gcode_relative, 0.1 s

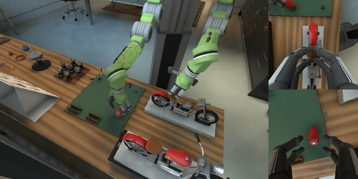R 572 -400 65, 0 -1 -100, 66 76 0, 52, tips 18 -34 147, 18 34 146, -18 34 146, -18 -34 147. L 542 -120 165, -9 -22 -97, -91 42 -1, 0, tips 19 4 146, 18 -7 147, -18 -5 146, -18 5 146. Base. Camera 989 -328 689, -66 1 -75, -1 100 2

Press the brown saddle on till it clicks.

T1 G91 G1 X0.0 Y0.0 Z0.0 A0.0 B0.0 C0.0 S52.7
T2 G91 G1 X-0.5 Y-0.6 Z-3.0
T2 M100 (middle) 0.0 -1.1 0.2
T2 M100 (ring) 0.0 1.0 0.6
